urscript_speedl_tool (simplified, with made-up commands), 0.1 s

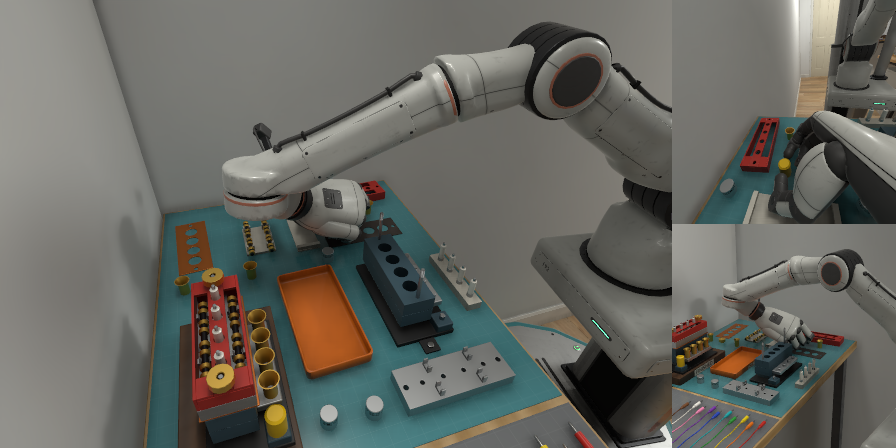R -11 453 650, -12 77 62, 98 1 19, 16, tips 24 40 154, 25 93 157, 9 62 104, -14 58 90, -31 57 80. Base. Camera 462, 1 59 81, 100 -1 0

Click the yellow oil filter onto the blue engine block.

speedl(in_tool([0.043, 0.004, -0.075, 0.01, -0.31, -0.10]), a=5)
rq_move(225)
set_thumb([0.000, 0.000, 0.000])
set_index([0.000, 0.000, 0.000])
set_middle([0.000, 0.000, 0.000])
set_ring([0.000, 0.000, 0.000])
set_little([0.001, 0.001, 0.010])
set_base([0.000, 0.000, 0.00])
